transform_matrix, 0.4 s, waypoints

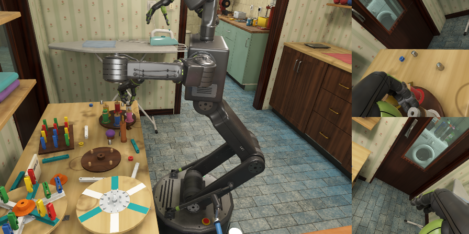R 287 -401 1206, 0 0 -100, 100 0 0, 96, tips 15 -12 123, 21 106 124, 4 106 125, -13 107 122, -28 104 102. L 384 -8 871, 0 0 -100, -92 39 0, 13, tips 15 -33 124, 23 -61 125, 6 -62 125, -10 -43 56, -22 -42 51. Base. Camera 99 1139 1437, 3 -87 -49, -100 -6 5
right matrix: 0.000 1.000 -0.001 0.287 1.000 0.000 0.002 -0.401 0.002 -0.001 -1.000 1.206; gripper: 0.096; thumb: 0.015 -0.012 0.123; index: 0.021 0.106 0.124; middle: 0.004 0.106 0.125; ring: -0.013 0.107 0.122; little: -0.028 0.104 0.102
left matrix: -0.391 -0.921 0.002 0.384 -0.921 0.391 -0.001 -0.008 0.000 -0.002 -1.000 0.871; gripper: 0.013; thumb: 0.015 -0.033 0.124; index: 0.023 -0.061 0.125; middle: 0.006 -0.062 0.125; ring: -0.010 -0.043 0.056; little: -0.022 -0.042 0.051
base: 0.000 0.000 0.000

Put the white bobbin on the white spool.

right matrix: 0.000 1.000 0.000 0.287 1.000 0.000 0.001 -0.401 0.001 0.000 -1.000 1.206
left matrix: -0.390 -0.921 0.002 0.384 -0.921 0.390 -0.001 -0.008 0.000 -0.002 -1.000 0.864; gripper: 0.017; thumb: 0.015 -0.030 0.124; index: 0.024 -0.064 0.125; middle: 0.007 -0.065 0.125; ring: -0.010 -0.044 0.056; little: -0.021 -0.041 0.051
